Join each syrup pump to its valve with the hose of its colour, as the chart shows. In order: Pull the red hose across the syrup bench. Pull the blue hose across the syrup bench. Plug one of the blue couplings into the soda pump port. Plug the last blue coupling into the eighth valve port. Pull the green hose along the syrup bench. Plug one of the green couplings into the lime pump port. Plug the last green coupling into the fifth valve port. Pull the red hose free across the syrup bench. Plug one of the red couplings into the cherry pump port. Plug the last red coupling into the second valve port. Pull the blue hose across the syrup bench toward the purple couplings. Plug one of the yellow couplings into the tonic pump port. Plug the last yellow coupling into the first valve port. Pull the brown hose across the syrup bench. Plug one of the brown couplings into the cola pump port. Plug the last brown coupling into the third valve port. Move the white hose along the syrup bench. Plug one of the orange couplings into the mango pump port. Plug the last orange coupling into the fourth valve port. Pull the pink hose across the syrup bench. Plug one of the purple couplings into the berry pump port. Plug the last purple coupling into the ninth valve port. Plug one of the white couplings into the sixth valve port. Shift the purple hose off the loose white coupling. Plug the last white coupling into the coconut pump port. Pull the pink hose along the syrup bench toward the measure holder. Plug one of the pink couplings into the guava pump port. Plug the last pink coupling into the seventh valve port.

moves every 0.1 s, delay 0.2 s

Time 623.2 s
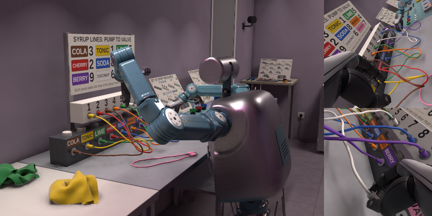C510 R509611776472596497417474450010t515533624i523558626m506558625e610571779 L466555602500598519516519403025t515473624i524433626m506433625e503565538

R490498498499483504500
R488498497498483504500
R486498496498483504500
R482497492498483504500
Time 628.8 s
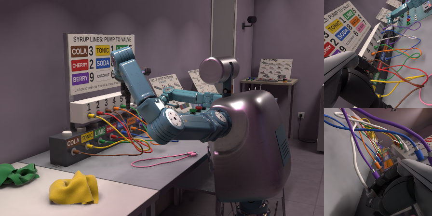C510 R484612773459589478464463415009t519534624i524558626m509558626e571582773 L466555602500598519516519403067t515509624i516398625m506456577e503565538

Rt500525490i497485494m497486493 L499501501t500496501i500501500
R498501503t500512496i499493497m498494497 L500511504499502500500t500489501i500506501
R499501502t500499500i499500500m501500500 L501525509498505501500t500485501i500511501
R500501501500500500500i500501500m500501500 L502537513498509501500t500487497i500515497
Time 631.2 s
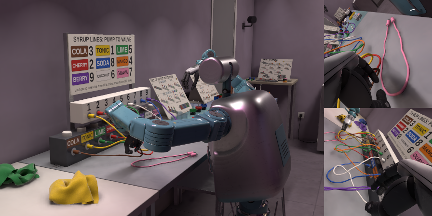C510 R543559768483598489415480452025t515527624i524567626m507567625e620567777 L470613621493600506449501414008t517470606i518437608m506457574e497573541

R509494501
R501499500
hold
hold
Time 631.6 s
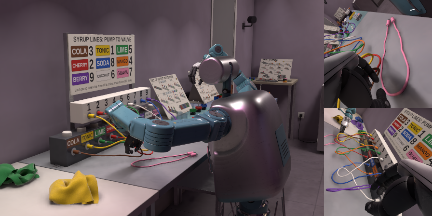C510 R549555768485598488412481455025t515527624i524567626m507567625e621566776 L470613620493600506449501414008t518469606i518437608m506457574e497573541

hold
L501515498
L501530497501500500500
L501533497
L500527498
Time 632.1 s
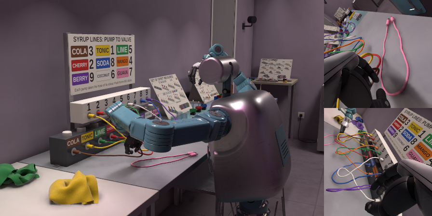C510 R549555768485598488413481455025t515527624i524567626m507567625e621566776 L470617620493600506449501414008t518469606i518436608m506457574e498575540

L500518499
L500511500
hold
L500502500
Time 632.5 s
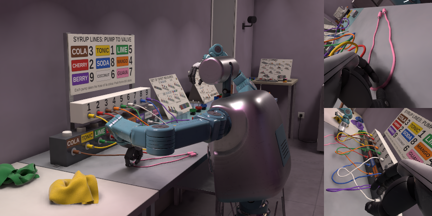C510 R549555768485598488413481455025t515527624i524567626m507567625e621566776 L470627619493600506449502414008t518469606i518436608m506457574e499577539

hold
hold
Lt500499500i500501500
Lt500495500i500505500
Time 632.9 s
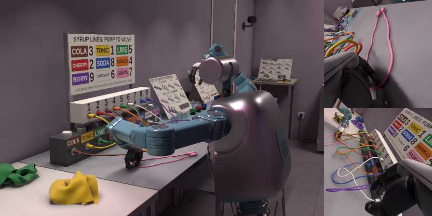C510 R549555768485598488413481455025t515527624i524567626m507567625e621566776 L470628619493600507449502414007t518469606i518437607m506457574e499577539

hold
Li500505500
Li500505500
Lt500499500
Lt500499500i500504500
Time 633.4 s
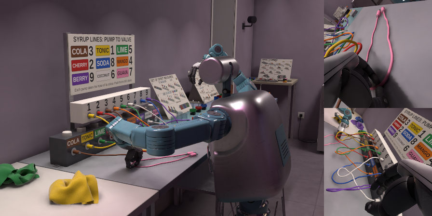C510 R549555768485598488413481455025t515527624i524567626m507567625e621566776 L470628619493600506449502414000t518464606i518442607m506457574e499577539

Lt500498500i500504500
Lt500497500i500504500
Lt500497500i501504500
Lt500496500i501505500
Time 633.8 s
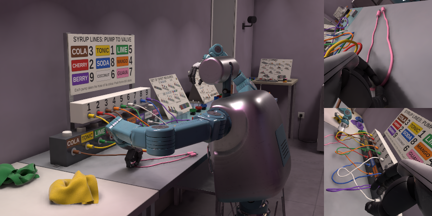C510 R549555768485598488413481455025t515527624i524567626m507567625e621566776 L470628619493600507449502414000t518463607i519446608m506457574e499577539

L500501500t500495500i501505499
Lt500498499i500502499
Lt501494496i501506496m500500498
Lt501490494i502509494m500500497
Lt501489494i502510494m500500497
Lm500500497
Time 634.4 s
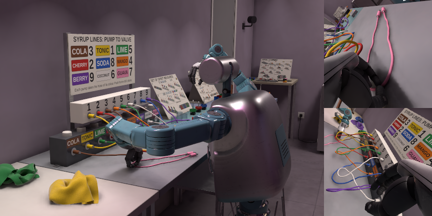C510 R549555768485598488413481455025t515527624i524567626m507567625e621566776 L470628619493600507449502414000t518462607i520447608m506457573e499577539

Lm500500497
Lm500500497
Lm500500497
Lm500500497
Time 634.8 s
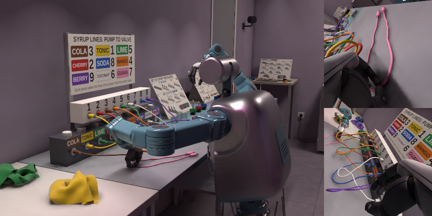C510 R549555768485598488413481455025t515527624i524567626m507567625e621566776 L470628619493600506449502414000t517462607i519447608m506457569e499577539

Lm500500497
L500493499m500500497
L502482497m500499498
L508474488m500499498
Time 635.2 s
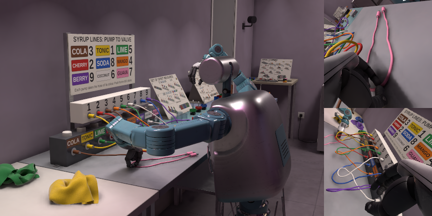C510 R549555768485598488413481455025t515527624i524567626m507567625e621566776 L470628619493600506449502414000t517462607i519447608m506456565e499577539

L515470478501500501500m500499499
L518466476502500501500
L518463481502500501500
L517460489502500501500
